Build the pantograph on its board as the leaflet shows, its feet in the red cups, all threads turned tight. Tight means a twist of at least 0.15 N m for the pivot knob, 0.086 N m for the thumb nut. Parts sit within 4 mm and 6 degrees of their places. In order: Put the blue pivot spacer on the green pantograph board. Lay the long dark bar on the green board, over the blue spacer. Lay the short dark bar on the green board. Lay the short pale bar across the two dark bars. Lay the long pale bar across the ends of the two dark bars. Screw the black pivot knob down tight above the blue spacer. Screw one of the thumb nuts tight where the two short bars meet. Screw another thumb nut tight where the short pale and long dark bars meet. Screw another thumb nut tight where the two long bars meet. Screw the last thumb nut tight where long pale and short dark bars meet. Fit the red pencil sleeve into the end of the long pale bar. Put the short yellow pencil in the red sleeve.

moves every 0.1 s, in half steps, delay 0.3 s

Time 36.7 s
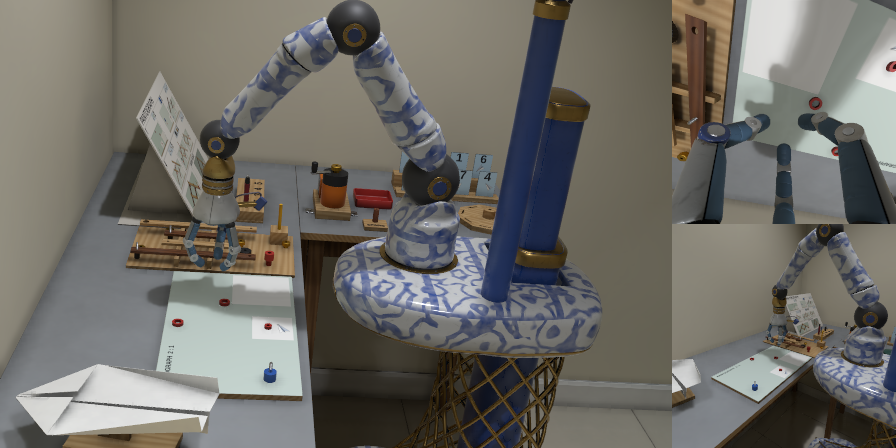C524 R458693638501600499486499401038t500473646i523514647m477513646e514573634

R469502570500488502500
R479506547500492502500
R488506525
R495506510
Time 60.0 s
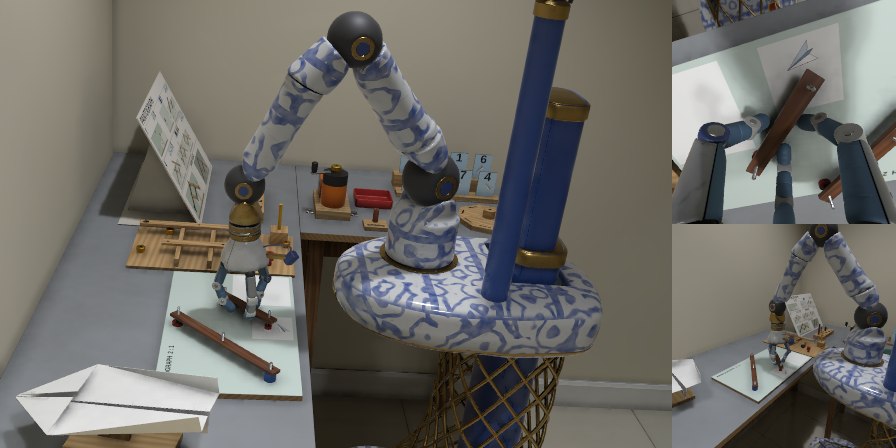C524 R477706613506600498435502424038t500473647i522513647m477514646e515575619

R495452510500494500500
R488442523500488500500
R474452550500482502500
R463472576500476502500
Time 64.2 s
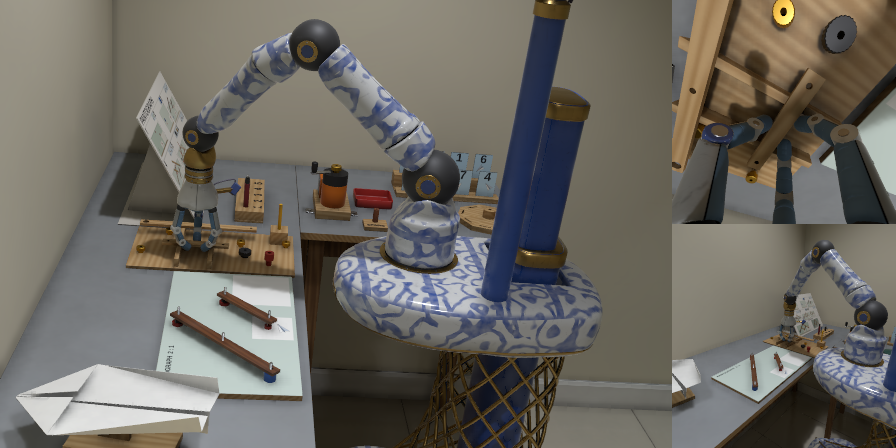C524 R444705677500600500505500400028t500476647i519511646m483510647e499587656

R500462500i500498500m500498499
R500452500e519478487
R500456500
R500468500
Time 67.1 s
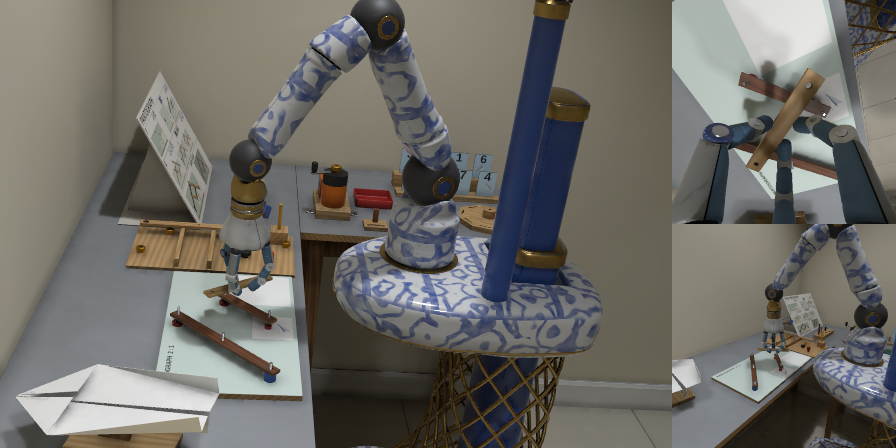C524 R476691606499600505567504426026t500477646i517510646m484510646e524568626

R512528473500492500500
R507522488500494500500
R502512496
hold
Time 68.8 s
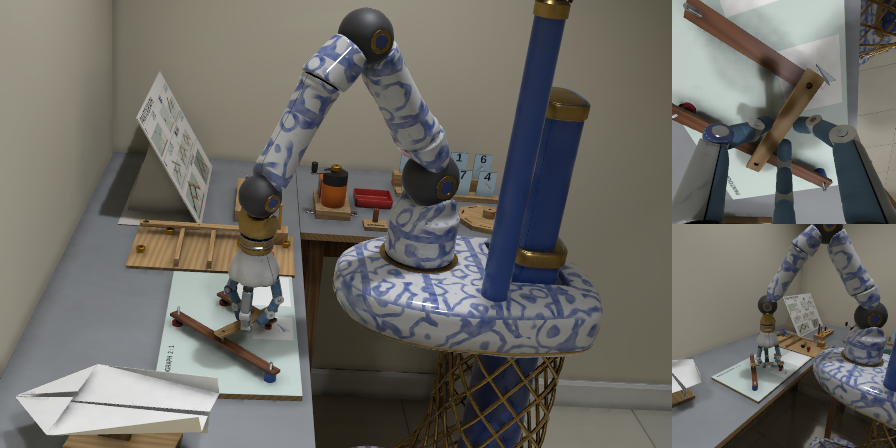C524 R481701592499600505577504437026t500477646i517510646m484510646e520572617

R500510500
R500514500
R500514500
hold
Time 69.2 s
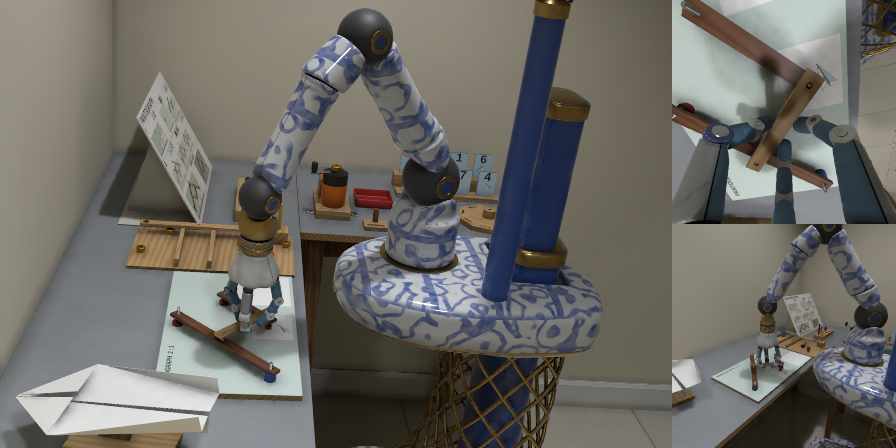C524 R481701592499600505577504436026t500477646i517510646m484510646e519573617

hold
hold
Rt500501500i500499500m500499500
R500500500500500498500t500501500i500499500m501500500
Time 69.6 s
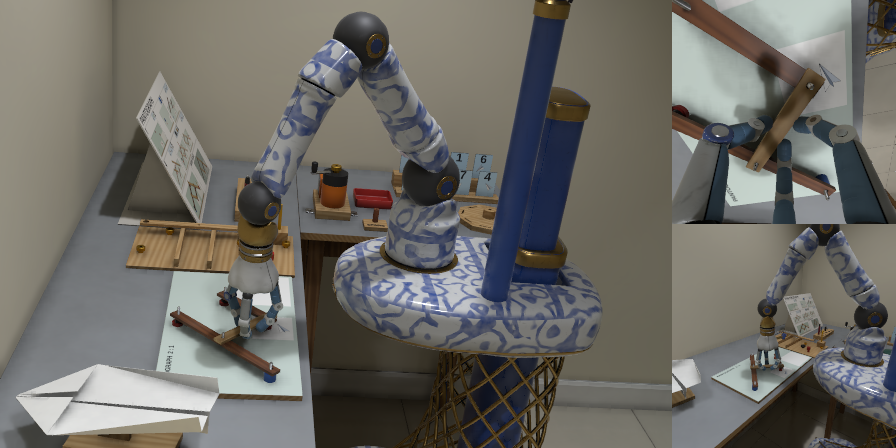C524 R481704592499600505577504436026t500477646i517510646m484510646e518574616

Rt500499500i501501500m499501500
Rt500498500i502501500m498501500
Rt500497500i503501500m497501500
Rt500497500i503502500m497501500
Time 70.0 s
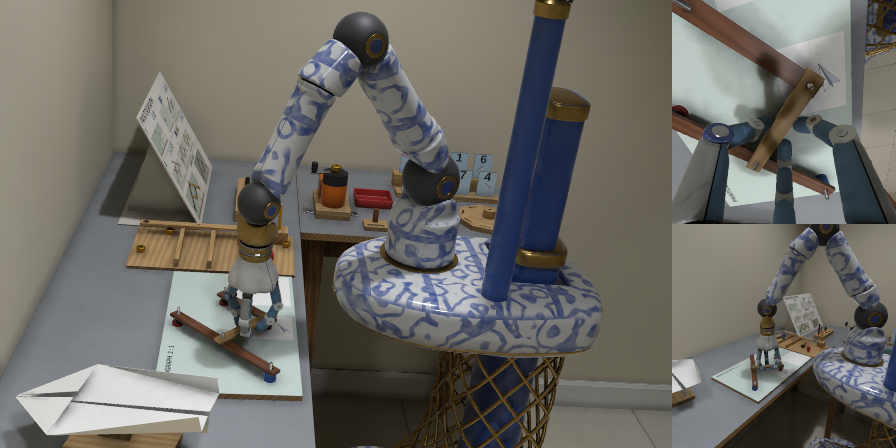C524 R481704592500600505577504437026t500476647i517510646m484510646e518574616

Rt500499500i504502500m495502500
hold
Rm497502501
Rm498501501
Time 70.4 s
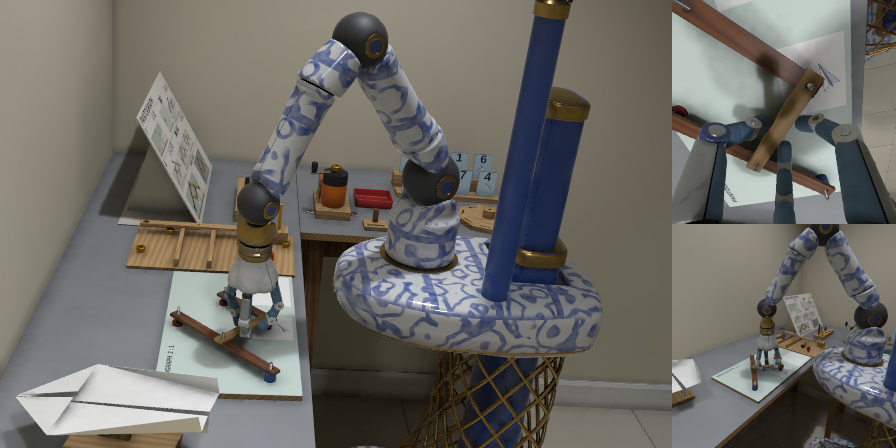C524 R481704592500600505577503436033t500473647i520512646m481512646e517574616

hold
Ri501500500
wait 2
R500486502
R500470504
R495454518498504500500
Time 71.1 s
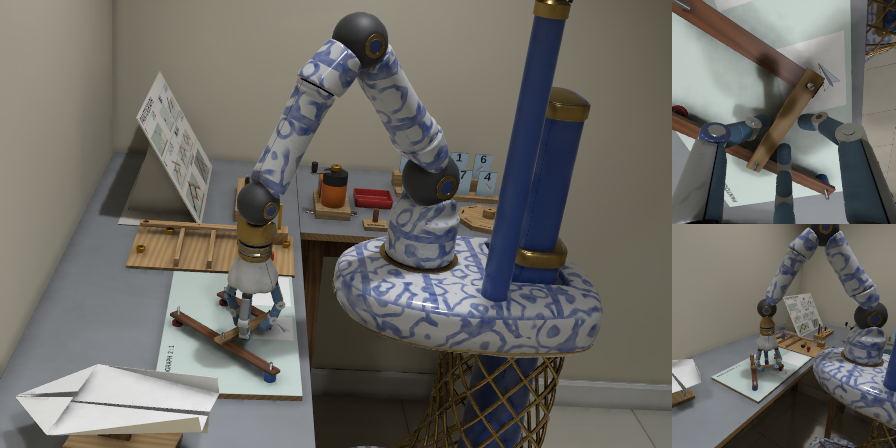C524 R481704592500600505577503436037t500473647i523513646m477513647e517574616

R487448537498510500500
R477462569500514500500
R468484592500518500500
R463496602500520502500
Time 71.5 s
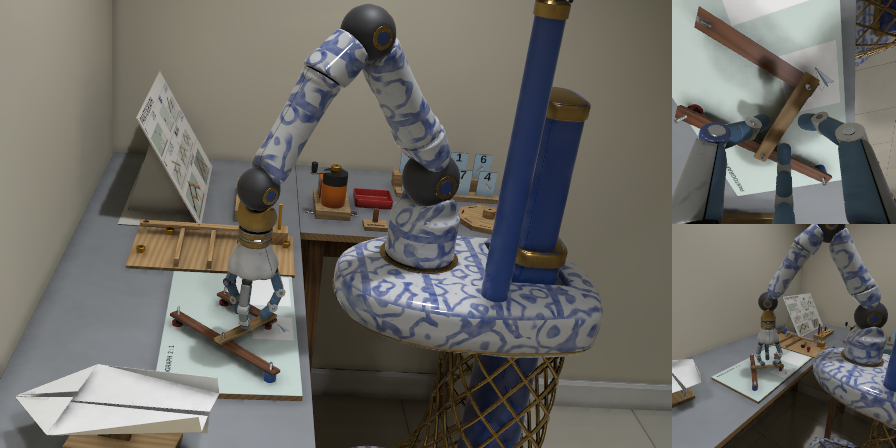C524 R480696595500600504576503435038t500473647i523513646m477513647e521571619

R463500604500522502500
R465500604500522500500e488502533
R465500604500524500500e486504531
R465500604500524502500e484506535
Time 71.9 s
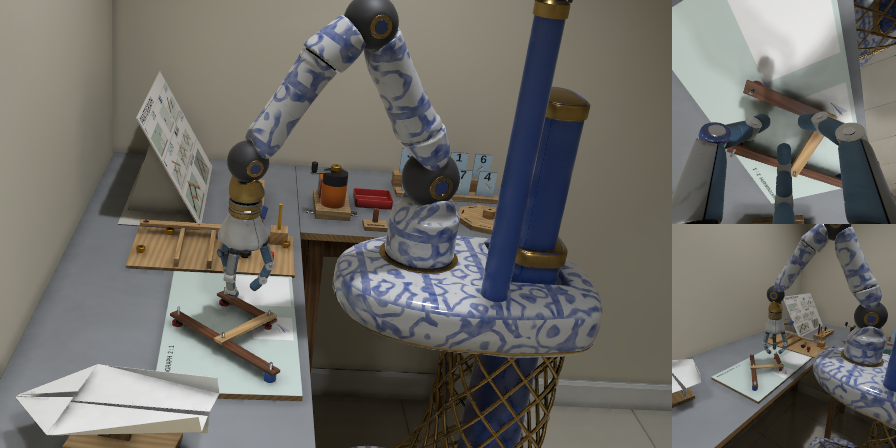C524 R473693614499600504566503425038t500473647i523513646m477513647e522568629

R465500604500524502500e481510537
R465498604500524500500e479512537
R465498604500524500500
R465500602498524502500
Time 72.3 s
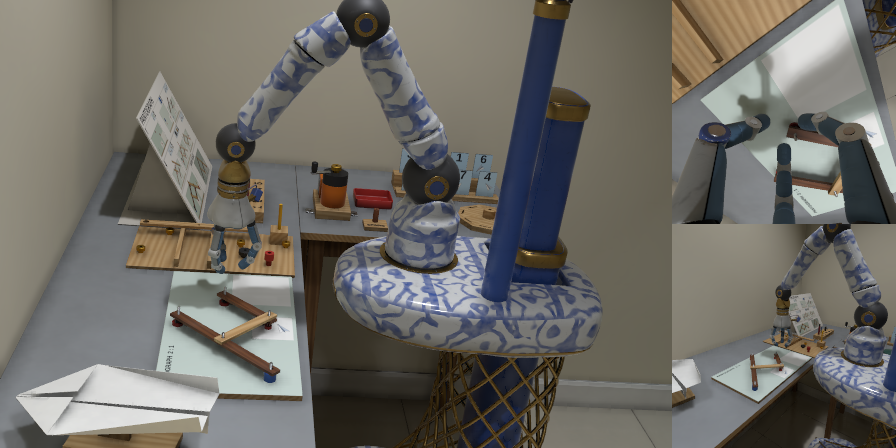C524 R465693637500600503552502414038t500473647i523513646m477513647e519569637

R465502604500524502500
R465500604500524500500
R463498604500524500500
R465500602500522502500
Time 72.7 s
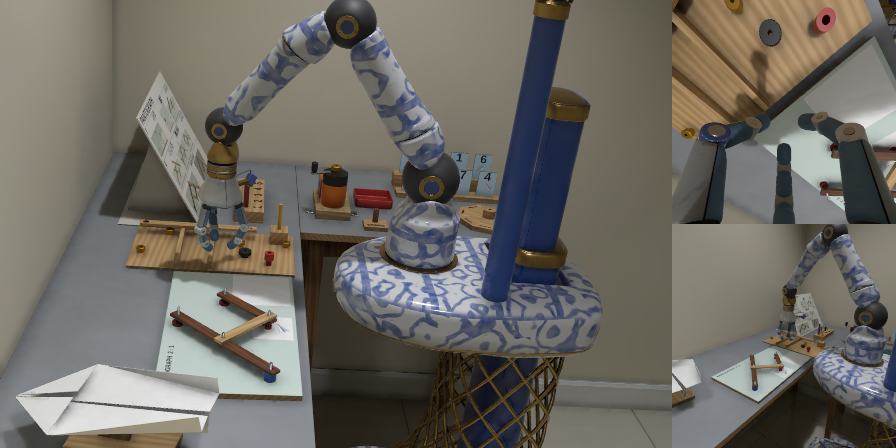C524 R458693659500600501535501406038t500473647i523513646m477513647e514572646

R465500602500522502500
R467500600500520500500
R470502592500518500500e471538536
R475504570500512502500
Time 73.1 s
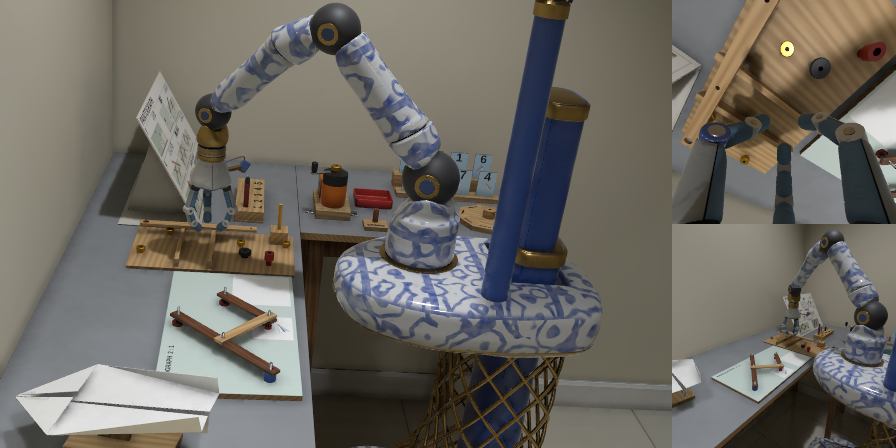C524 R450693681500600500519500402038t500473647i523513646m477513647e508578655

R483504547502508502500
R492506526
R497506510500502500500
hold
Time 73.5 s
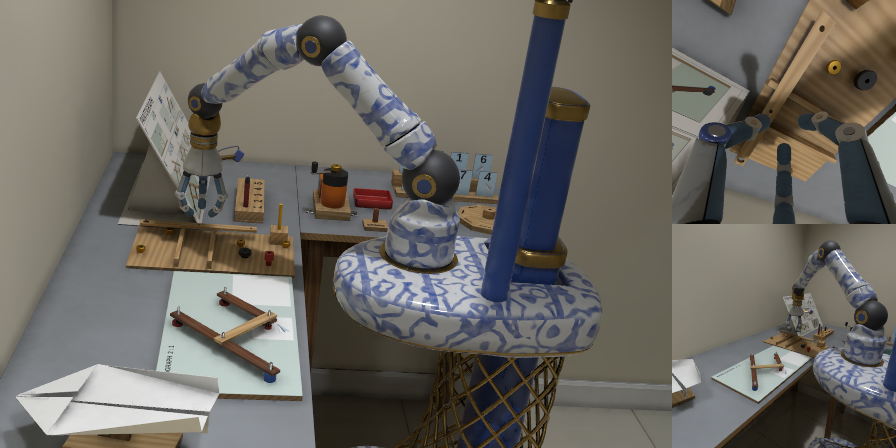C524 R444693699500600499507499400038t500473647i523513646m477513647e502586664

R498500500
hold
hold
R500514500
R500526500
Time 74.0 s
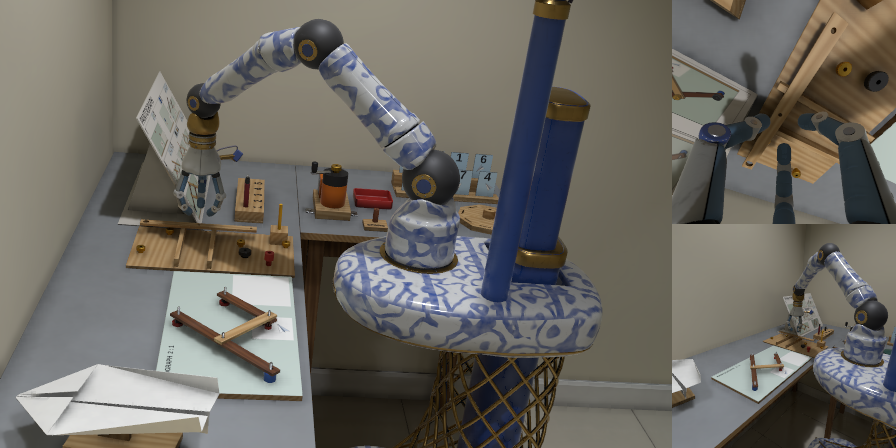C524 R443694701500600500506500400038t500473647i523513646m477513647e501588666

R500536498500500502500
R500536498
R500534500
R500526500
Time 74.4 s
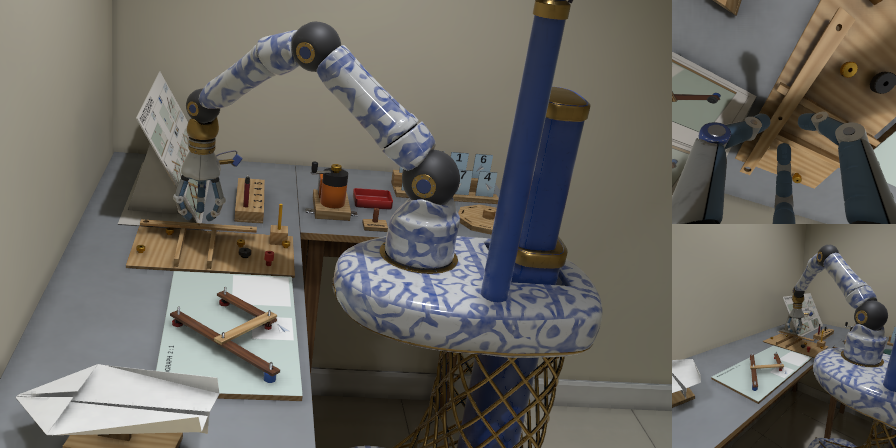C524 R443698701500600500506500400038t500473647i523513646m477513647e500590666

R500514500
hold
hold
Rt500503500i498499501m502498500
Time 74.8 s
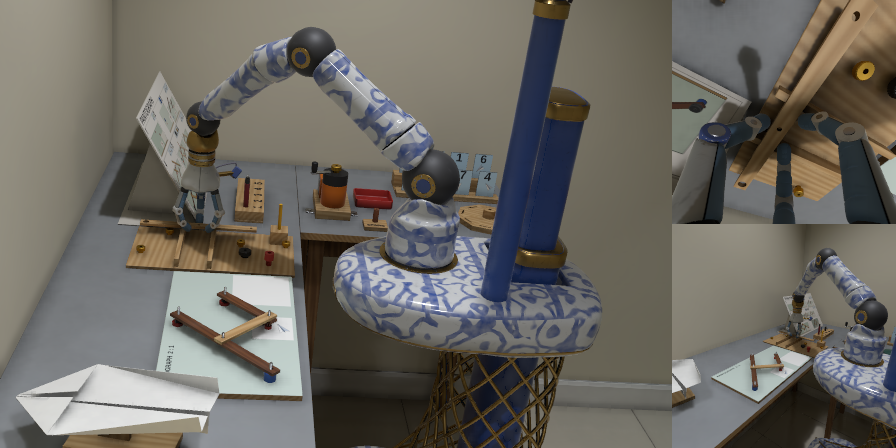C524 R442705701500600499506500400038t500473647i523513646m477513647e498593668

Rt500505500i496498500m504497500
Rt500505500i496498500m504497500
Rt500505500i495497500m505497500
Rt500501500m501500500
Ri496497500
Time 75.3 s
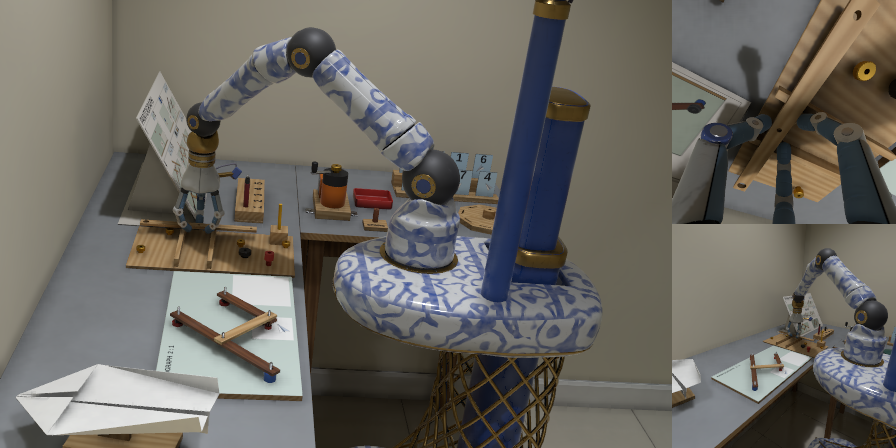C524 R442705701499600500506500400033t500476647i522512647m479512647e498593668

Rt500500499i495496499
Rt500502499i499499499m501499499
R500498500t500505498i498498498m504497498
R500488500
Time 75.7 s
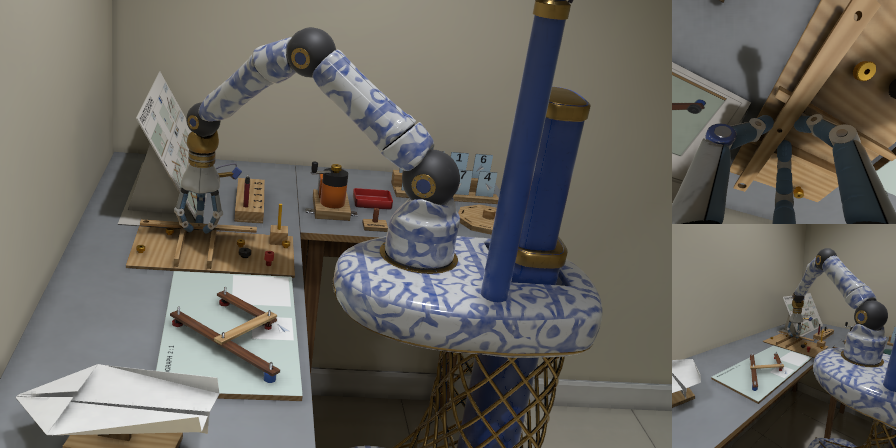C524 R442705701499600500506500400028t500477647i518511647m481512647e498593668

R500476500t500504499i498498499m502498499
R502462500
R500452500
R500456500
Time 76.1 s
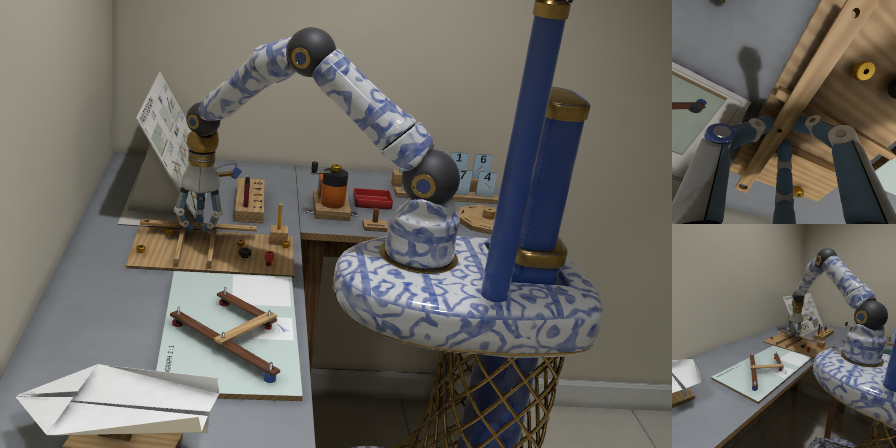C524 R442704701499600500506500400025t500478647i516510646m483511646e498592668

R500468500
R500480500i499497500
R500490500
hold
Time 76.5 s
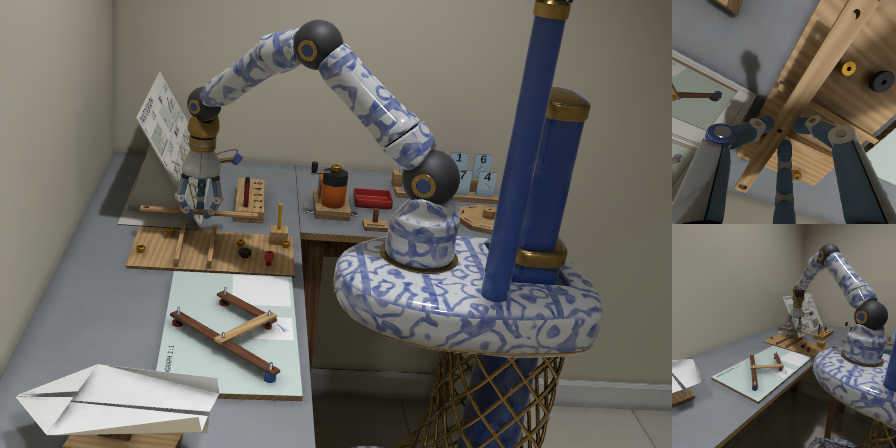C524 R443695701499600500506500400025t500478647i516511646m483511646e501588666

R500498500
Ri499497499m500497500
hold
R500498498500502500500
